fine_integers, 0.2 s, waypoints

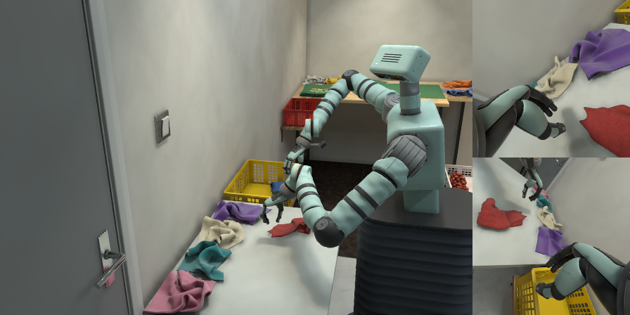R 463 -194 242, 0 0 -100, 71 70 0, 31, tips 13 17 104, 18 61 105, 3 61 105. L 481 139 193, 1 -1 -100, -95 -32 0, 24, tips 13 -21 105, 18 -57 105, 3 -57 105. Base. Camera 153 1553 997, 29 -89 -36, -96 -29 -3
46261,-19376,24214,-12089,-28945,-35,3126,1280,1709,10412,1752,6107,10539,349,6082,10513,48071,13869,19271,25493,-18338,151,2355,1281,-2126,10475,1784,-5745,10501,311,-5736,10540,0,0,0

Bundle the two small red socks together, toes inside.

46241,-19355,24250,-12088,-28946,-49,3143,1239,1702,10460,1743,6103,10523,355,6029,10523,47926,12572,18416,26598,-16933,129,2383,1292,-2084,10397,1782,-5774,10483,313,-5774,10588,-3,-1,0
